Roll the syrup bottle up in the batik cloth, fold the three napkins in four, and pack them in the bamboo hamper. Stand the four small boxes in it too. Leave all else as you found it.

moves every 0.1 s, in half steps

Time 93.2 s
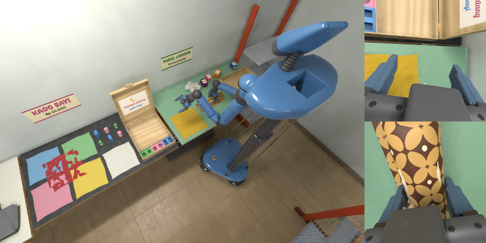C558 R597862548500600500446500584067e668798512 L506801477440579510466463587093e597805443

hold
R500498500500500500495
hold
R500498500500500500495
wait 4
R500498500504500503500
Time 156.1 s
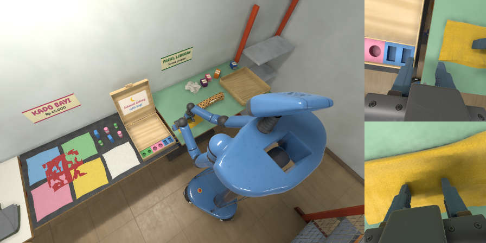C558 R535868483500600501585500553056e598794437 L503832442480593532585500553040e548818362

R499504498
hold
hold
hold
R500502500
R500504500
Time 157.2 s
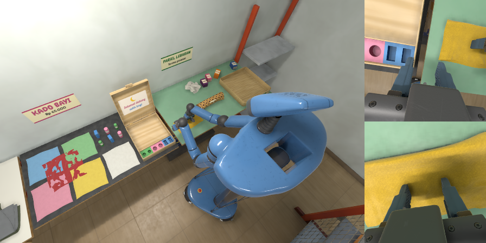C558 R534870483500600501585500553056e598794437 L503832442480592532585500553040e548818362

R500504500497500499493
hold
R502506499500500500500
R502506499500500500504
hold
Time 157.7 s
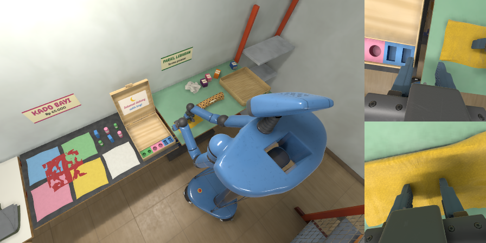C558 R534870483500600500585500553049e597793438 L503832441480592532585500553040e548818362

hold
R502504499500498500497
R502506499
R502506499500500500495
hold
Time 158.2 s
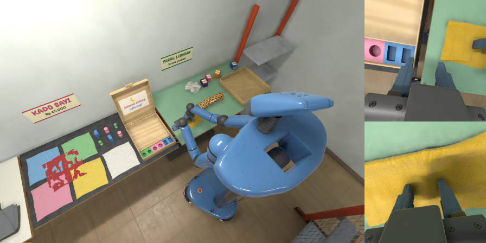C558 R534870483500600500584500554045e597793438 L503832441480593532585500553040e548818362

hold
hold
R502504499500500500496
hold
R502506499500500500494
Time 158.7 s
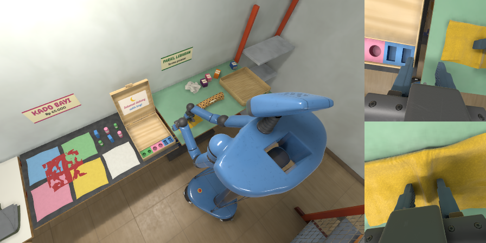C558 R534870484500600500584500554041e598793438 L503832442480593532585500553040e548818362

hold
R501506497499500498496
hold
R500504500500500500495
R502506499
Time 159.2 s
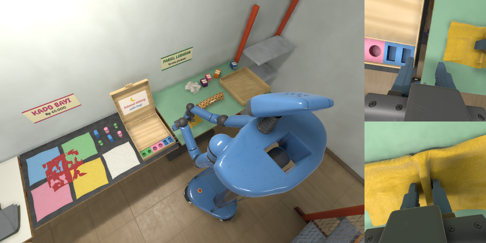C558 R534870483500600500584500553027e597793438 L503832442480593532585500553040e548818362

R502506499500500500495
hold
R502506499500500500495
hold
R502506499499500498495
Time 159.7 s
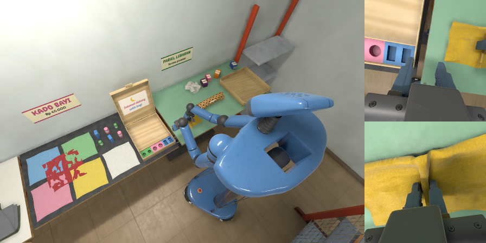C558 R534870483500600500584500554017e598793438 L503832441480592532585500553040e548818362

hold
R502506499500500500494
R502506499500500500494
R502506499500500500495
R502506499500500500495
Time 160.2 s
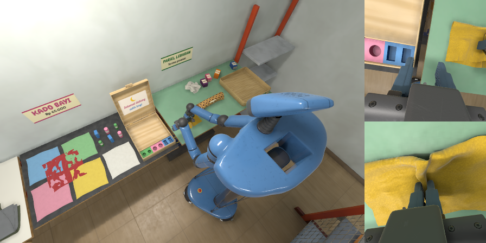C558 R534870484500600501585500553008e597793438 L503832441480592532585500553040e548818362

hold
hold
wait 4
R502496499
R503488496
R503478496500500500500
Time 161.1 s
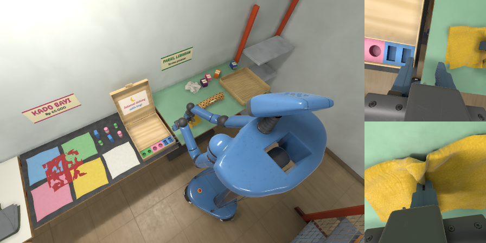C558 R535868483500600501585500553003e598794437 L503832442480593532585500553040e548818362

R501460497
R501450497503500501500
R502444499504500503500
R504442498504498503500
R505438497506494504500
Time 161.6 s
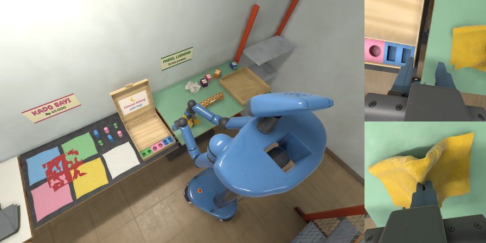C558 R535855483498600503584500554003e601798435 L503832442480593532585500553040e548818362

R509436496509492505500
R513436494509492505500
R517440494511488504500
R520446495512486503500
R523452498515482504500
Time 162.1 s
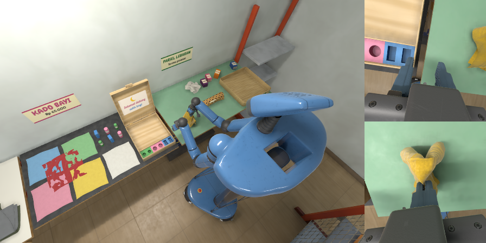C558 R539838482493599513578498562003e606803430 L503832442480593532585500553040e548818362

R526458503515476504500
R531466505515476504500
R532472507515478504500
R527480505512482503500
R520488504510488502500
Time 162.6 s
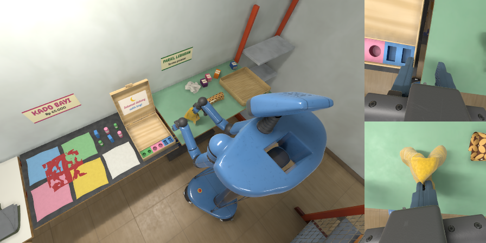C558 R546829483485596524564491576003e613808426 L503832442480593532585500553040e548818362

R510494502504494500500
R503498501
hold
hold
hold
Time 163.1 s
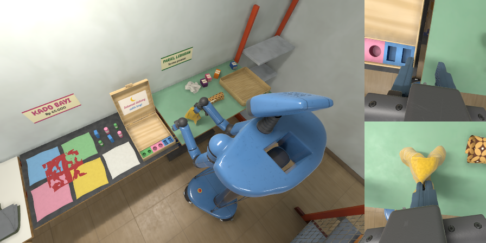C558 R548828483484595525562490578003e614809426 L503832442480593532585500553040e548818362

hold
hold
hold
hold
hold
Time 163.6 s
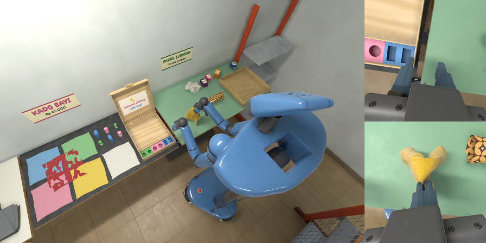C558 R548828483484595525562490578003e614809426 L503832442480593532585500553040e548818362

hold
hold
R505498502504496498500
R511498504506490499500
R518496505508486498500
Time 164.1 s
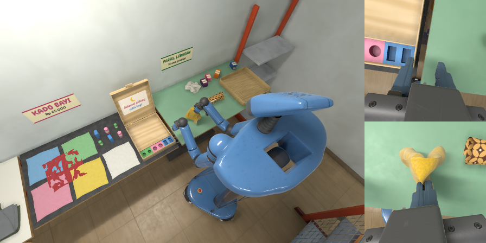C558 R549828484484595527559488580003e615810425 L503832442480593532585500553040e548818362

R526496508512482497500
R532496512514480498500
R535496512516478497500
R537496513515476495500
R539496513515476495500
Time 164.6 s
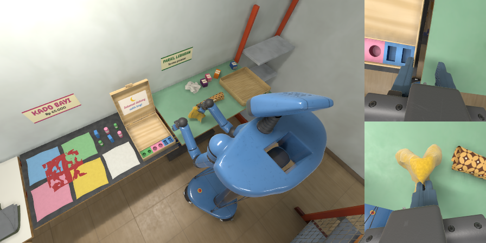C558 R556827486481592535544476587003e622814422 L503832442480593532585500553040e548818362

R540496514516478497500
R540498514516478497500
R543498515515476495500
R544498515515476495500
R545498516516478497500
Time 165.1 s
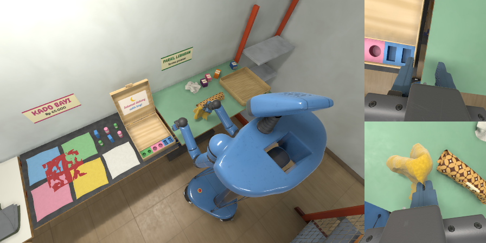C558 R567827490476587543523462590003e632818417 L503832442480593532585500553040e548818362

R546498518516478497500
R548498517515478495500
R548498517515478495500
R551500518517480494500
R554502521521482492500
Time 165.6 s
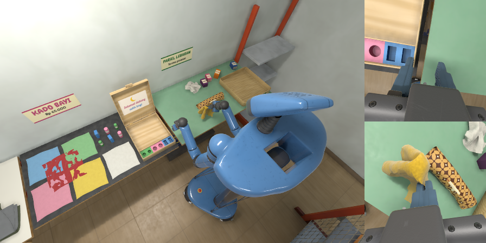C558 R582826495469580551501447585003e642820411 L503832442480593532585500553040e548818362

R558504524521482492500
R560506525521482492500
R563510526521482492500
R565512525521482492500
R567514524519482493500
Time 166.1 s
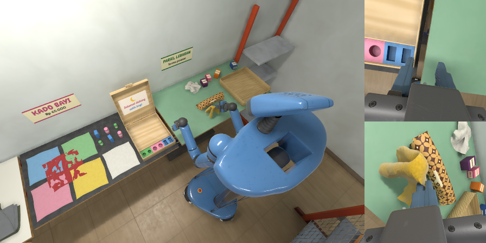C558 R599829502464572559482432571003e650821402 L503832442480593532585500553040e548818362

R567514526521482492500
R567516526521482492500
R567518524519484493500
R567522524516490497500
R567526521513494500500
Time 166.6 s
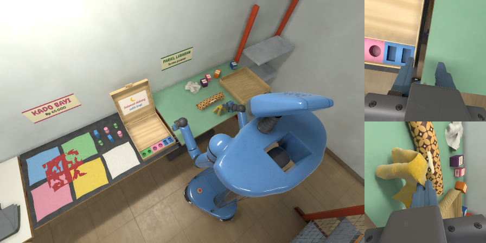C558 R615833508459564565469423556003e651821395 L503832442480593532585500553040e548818362

R564530519510498502500
R559530517510500502500
R546526514507498501500
R533520509504498500500
R518510505
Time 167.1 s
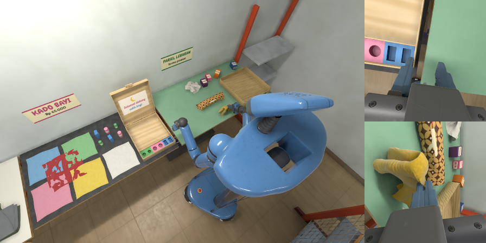C558 R632841513456557569469418548003e651821394 L503832442480593532585500553040e548818362

hold
hold
hold
hold
hold
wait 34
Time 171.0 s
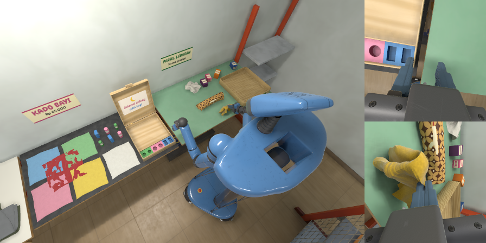C558 R632841513456557569469418548003e651821394 L503832442480593532585500553040e548818362

R496488506504500503500
R491478513507500506500
R485472520512500507500
R480472529515500508500
R476484538518500509500
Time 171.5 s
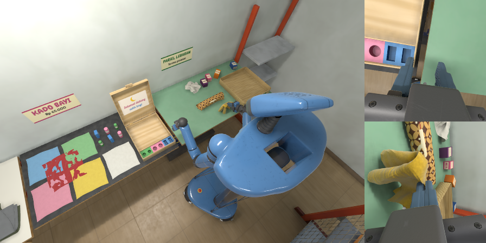C558 R629836518453549574474413541003e651821396 L503832442480593532585500553040e548818362

R472500544519500511500
R476514538517500512500
R483522526514500511500
R498528501510500507500
R513530481
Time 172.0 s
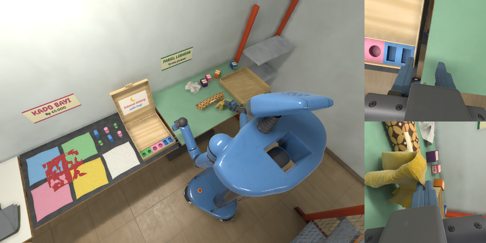C558 R624839526449535579482406529003e651822399 L503832442480593532585500553040e548818362

R521530466
R524528462
R526528457
R528524456
R525516464
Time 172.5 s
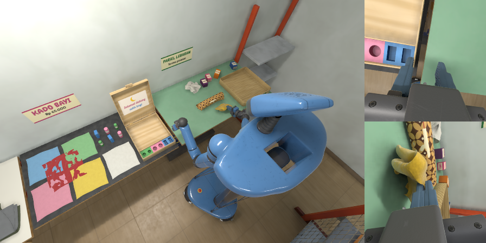C558 R631848515449534579482406529003e650821389 L503832442480593532585500553040e548818362

R519510474
R508506485
R502502495
hold
hold
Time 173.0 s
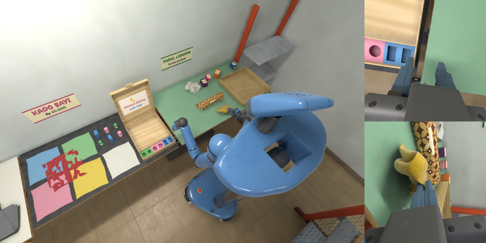C558 R633849511449534579482406529003e649821386 L503832442480593532585500553040e548818362

hold
hold
R508496498497502499500
R519494498496502497500
R529494495494500496500
R537494494493500494500
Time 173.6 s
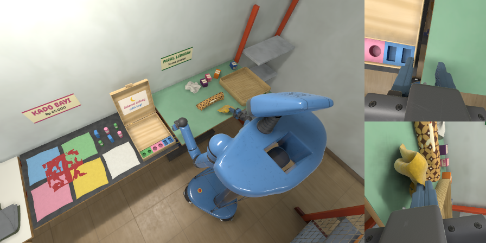C558 R636849511450536579481407531003e648821387 L503832442480593532585500553040e548818362

R543496493490500493500
R547500491490500493500
R545506492493500494500
R541510494494500496500
R531510494494500496500
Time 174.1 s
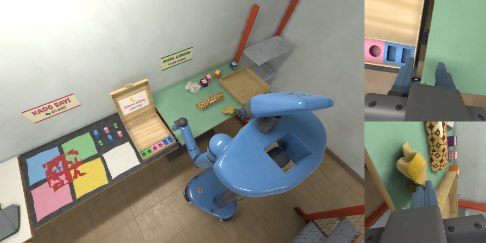C558 R649849508453545576476411538003e647821390 L503832442480593532585500553040e548818362

R522508496
hold
hold
R500500500
hold
R502500499499500498500
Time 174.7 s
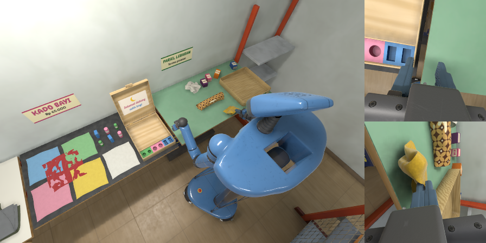C558 R652850508453547575475412540003e647821391 L503832442480593532585500553040e548818362

R506506495497500499500
R512514492496500497500
R515524489494500496500
R518532487491500495500
R515542491491500495500
